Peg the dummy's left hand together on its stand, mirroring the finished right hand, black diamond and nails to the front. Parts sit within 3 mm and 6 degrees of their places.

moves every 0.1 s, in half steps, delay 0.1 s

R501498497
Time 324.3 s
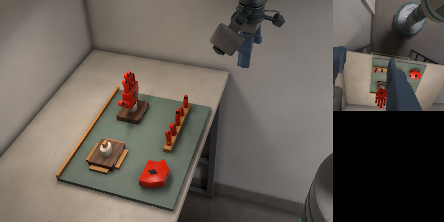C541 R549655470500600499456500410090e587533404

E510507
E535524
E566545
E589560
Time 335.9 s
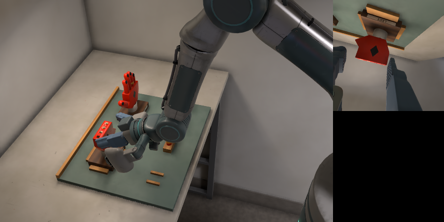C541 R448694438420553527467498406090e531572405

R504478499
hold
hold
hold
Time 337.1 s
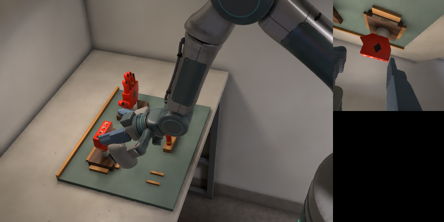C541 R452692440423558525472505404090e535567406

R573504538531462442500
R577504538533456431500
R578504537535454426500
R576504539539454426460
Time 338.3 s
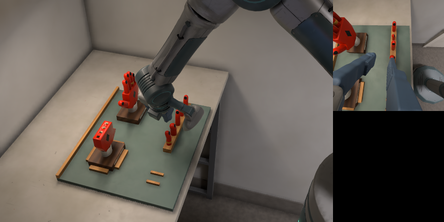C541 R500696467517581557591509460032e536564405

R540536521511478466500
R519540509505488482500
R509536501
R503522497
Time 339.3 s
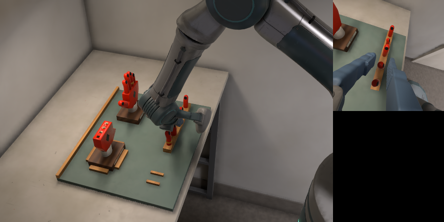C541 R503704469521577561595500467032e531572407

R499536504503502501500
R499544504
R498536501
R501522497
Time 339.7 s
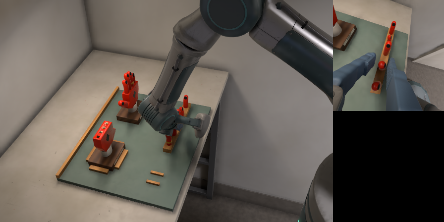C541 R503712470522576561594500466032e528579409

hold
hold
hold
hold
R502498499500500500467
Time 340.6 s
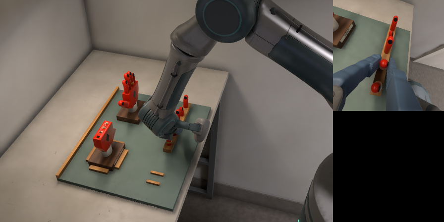C541 R502714470521576561594501467019e527580409

R502480499
R500464500
R494452500502504499500
R482444504502508499500
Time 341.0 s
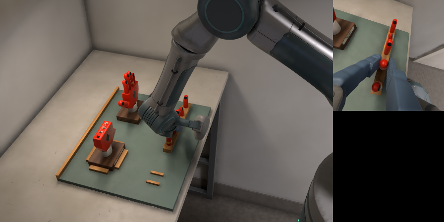C541 R502709470521576561594501466019e529576408

R457438509497518497500
R432436513490526497500
R418444512475528497500
R414454509461524500500
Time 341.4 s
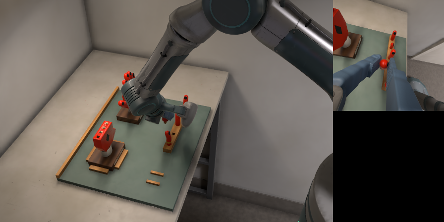C541 R490696472533580550587495451019e528577408

R411466504446514509500
R408474500437504517500
R406484497436492529500
R407496494441484534500
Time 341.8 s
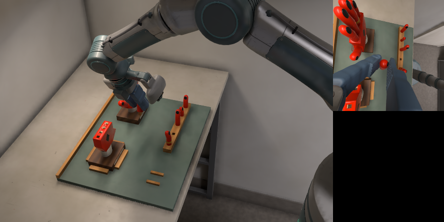C541 R473690472529594516585483451019e527589418

R425514487457482534500
R445528481470486526500
R469532478483492518500
R488528479493496509500
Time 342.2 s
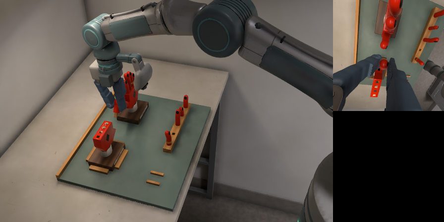C541 R458694470508599490593489465019e527600424

R499516485
hold
hold
hold
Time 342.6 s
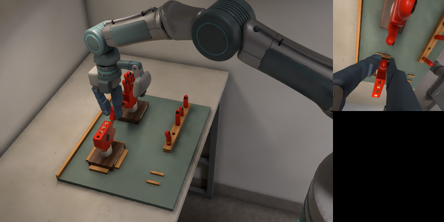C541 R457697468505599489594491466019e527600423

hold
R503498497
hold
R502498493498496501500
R500502489496494501500
R499508484498494501500
R498512482
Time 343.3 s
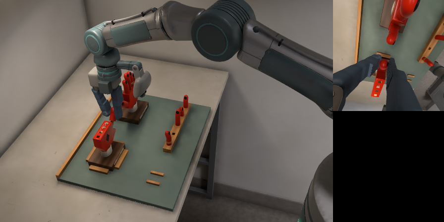C541 R456698467505599487595491469019e526601423

R498512480
R498512482
R498506488
hold
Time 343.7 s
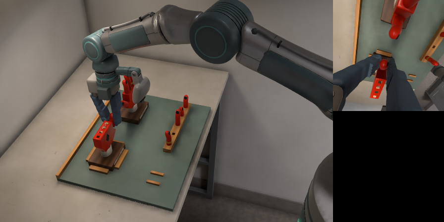C541 R455701463505599488595491470019e525601422

hold
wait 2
R503498497
hold
hold
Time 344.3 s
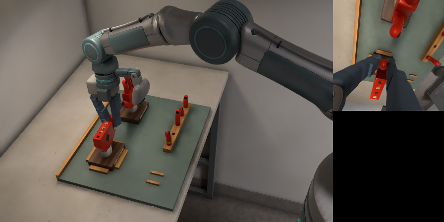C541 R455701463505599488595491470019e525601422

R503498495500500500510
hold
hold
R502498499
R502494499
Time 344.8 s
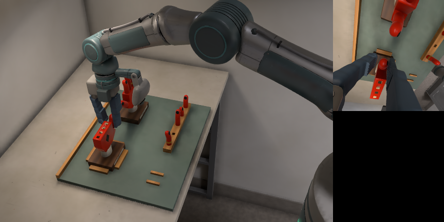C541 R455701463505599488595491470029e525601422

R504480499
R505462496
R510450499
R516450503
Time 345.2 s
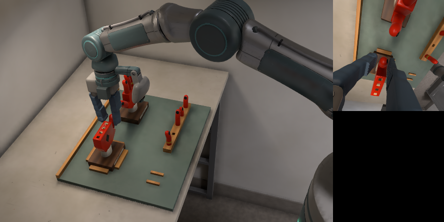C541 R456696463505599488595491470029e527596421

R539460517501500502500
R562474530503502503500
R590486545505502503500
R605498552507502502500
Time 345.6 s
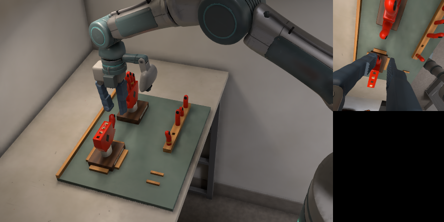C541 R465690467503599489595493469029e534584423

R611508556508502504500
R611516556509500503500
R609522556509500501500
R606528553509500501500
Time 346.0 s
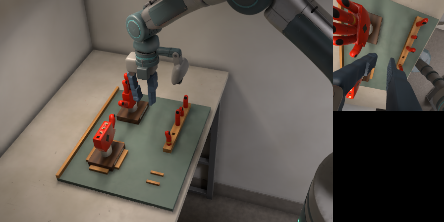C541 R488693479501600495595498468029e545574429

R598532548507500502500
R585538539506500500500
R560542529
R535544516504500499500
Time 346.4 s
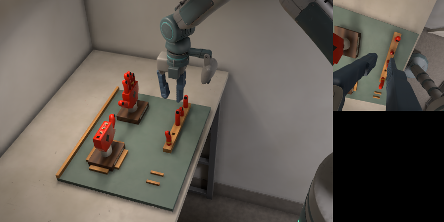C541 R507700489499600499595500468029e553573435

R514540504
R506532498
R501516497
R501504497
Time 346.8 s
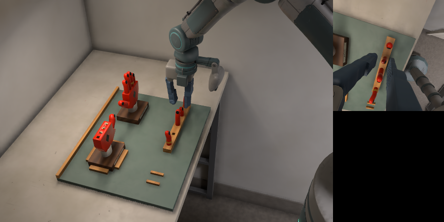C541 R510709491500600500595500468029e552577437

hold
hold
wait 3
R499496498
hold
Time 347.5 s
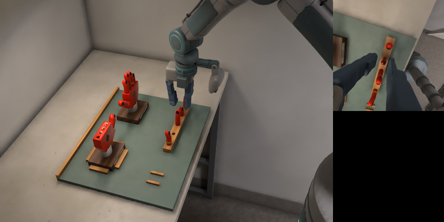C541 R509709491500600500595500468029e552577437

hold
hold
R499514498
R497530499
R497538497
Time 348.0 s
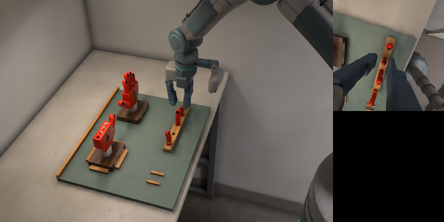C541 R509711491500600500595500468029e551580438

R499532496
R501516497
R501504497
hold
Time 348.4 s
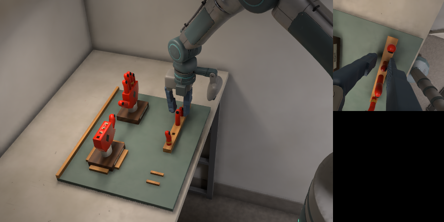C541 R509717491500600500595500468029e550583439

hold
hold
R501496497500500500471
hold
hold
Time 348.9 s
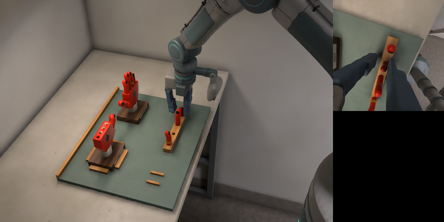C541 R509717491500600500595500468017e550583439

hold
hold
hold
R501488497
R501472497
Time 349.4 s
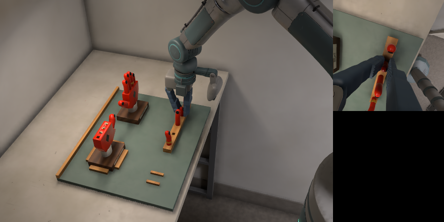C541 R509717491500600500595500468012e550583439

R499454496
R496442493
R481428481
R459414465497500499500
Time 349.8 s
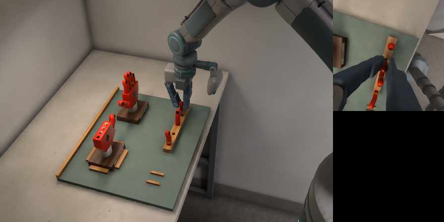C541 R508707490500600500595500468012e551575436

R436410447
R422418435
R413432428499500496500
R408440425
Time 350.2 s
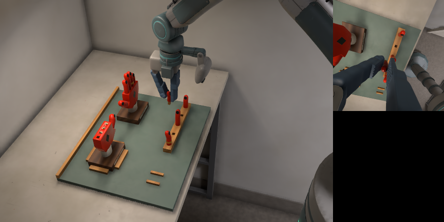C541 R494690479501600499595499468012e547568425

R405448424497500497500
R404456420
R401464419497500499500
R399472418499500498500
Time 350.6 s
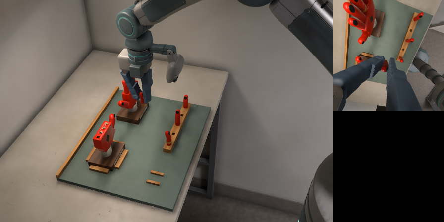C541 R474680464504600498595496468012e538570415

R402482421
R407496424499500498500
R421512436
R442528454
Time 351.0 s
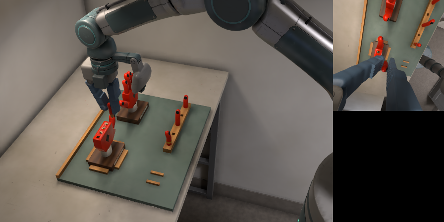C541 R453678448506600498594494468012e527579408

R468536473
R490536489
R501526496
hold
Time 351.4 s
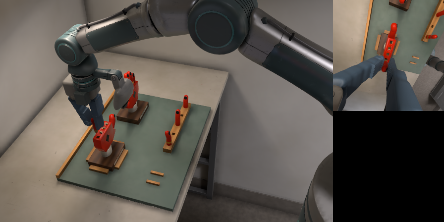C541 R447686443506600498594494468012e523585407

hold
hold
R502498499
hold
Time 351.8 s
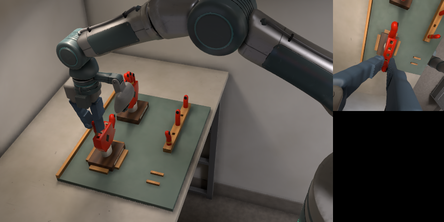C541 R447686443505600498594494468012e523585407

hold
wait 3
R504498501
hold
hold
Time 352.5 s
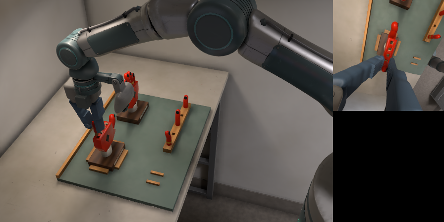C541 R447686443505600498594494468012e523585407

R504496499
hold
hold
R503500495502498499500
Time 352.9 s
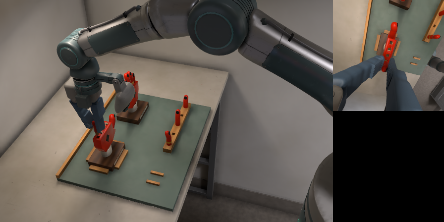C541 R447686443505600498594494468012e524585407

R504504492
R504512492503498501500
R503516497
R504520499
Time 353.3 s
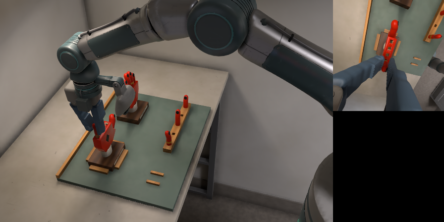C541 R448689442505600499595495469012e523585406

R503520501
R502512499
R502502499
hold
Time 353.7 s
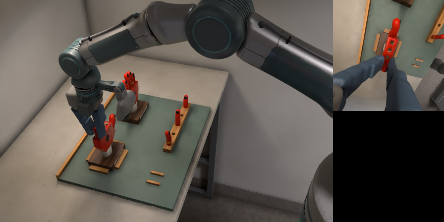C541 R448692443505600499595495469012e523587407

hold
hold
R504498499500500500516
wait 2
R502498499
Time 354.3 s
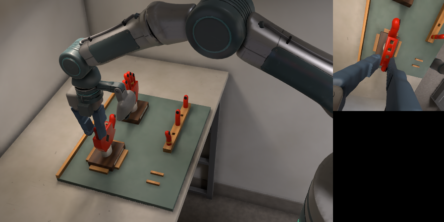C541 R448692442505600499595495469028e523587407

R502494499
R504478499
R506458498
R513448500
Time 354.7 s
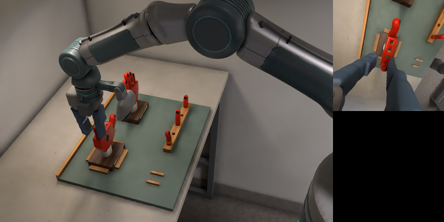C541 R448688442505600499595495469028e524584406

R522452503
R549466514
R579484525501500502500
R607502533
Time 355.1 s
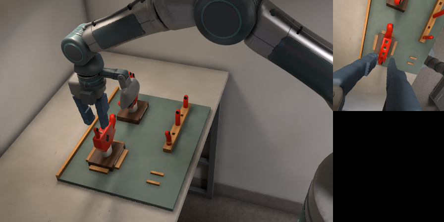C541 R454682444505600499595495469028e530574407

R621516537499502504500
R625530537
R624538538501502504500
R614544534
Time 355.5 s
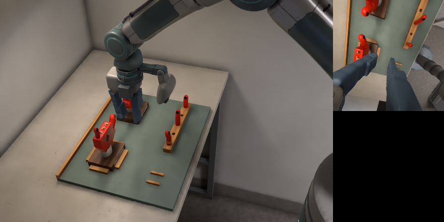C541 R479686452502600499595498468028e542562412

R601550530501502502500
R573552522
R546552512
R520546504502500499500
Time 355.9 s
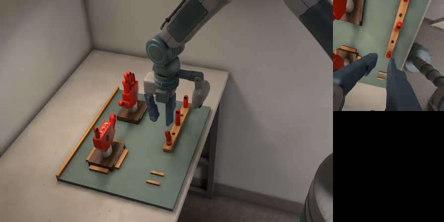C541 R497697458500600499594500467028e546563418

R508538499
R501520497
hold
R501498497
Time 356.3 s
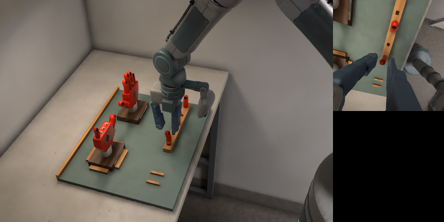C541 R499704458500600500594500467028e545566420

hold
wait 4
R499498496
hold
hold
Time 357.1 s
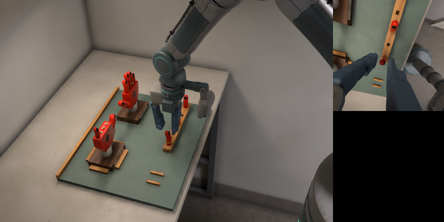C541 R498704458500600500594500467028e544566420

hold
R501510497
R499522498
R499534498499500498500
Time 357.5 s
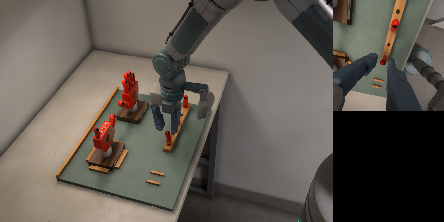C541 R498707458500600500594500467028e543567420

R498534501
R500532500
R500522500
R501512497
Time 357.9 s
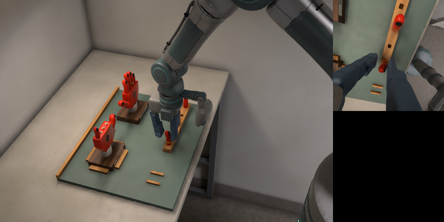C541 R498714458501600499594499467028e541573422

R501502497
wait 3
R501498497500500500471
hold
hold
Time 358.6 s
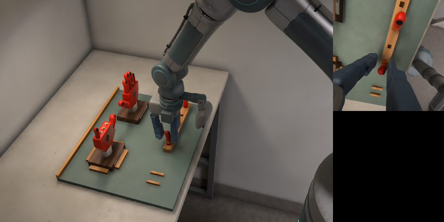C541 R498715458501600499594499467028e540573423

hold
hold
hold
R501488497
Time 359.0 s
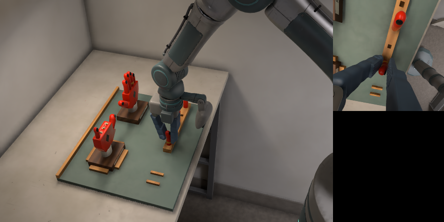C541 R498715458501600499594499467015e540573423

R501472497
R497458497
R490448495
R470440491
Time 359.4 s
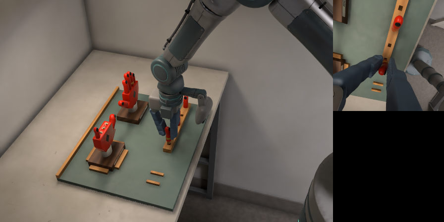C541 R497708458501600500594499467015e542569420

R442428486
R419424479
R403426476499498498500
R398432474
